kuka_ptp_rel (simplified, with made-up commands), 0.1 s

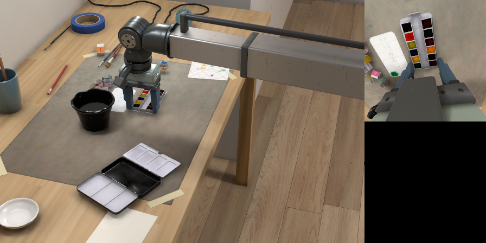R joints 52 89 260 161 -5 -89 83, 603 -739 769, -6 -6 -100, -71 71 0, 63. Camera 1116 471 1634, -38 -73 -58, -88 47 -1

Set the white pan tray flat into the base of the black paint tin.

GRIP(58.5)
